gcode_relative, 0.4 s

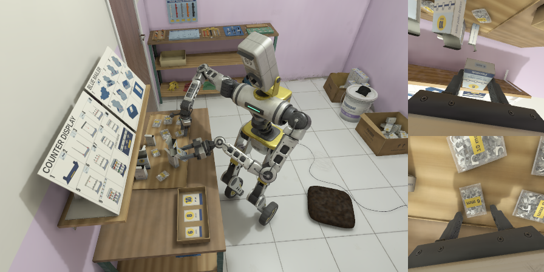R 257 -433 24, 16 -7 -98, -43 -90 0, 63. L 486 -167 186, 81 -56 -18, 57 82 0, 51. Base. Camera 965 527 1104, -49 -53 -69, -70 71 -4

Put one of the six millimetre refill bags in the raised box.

T1 G91 G1 X0.0 Y0.2 Z-0.8 A0.0 B0.0 C0.0 S40.7
T2 G91 G1 X0.0 Y0.0 Z0.0 A0.0 B0.0 C0.0 S49.0
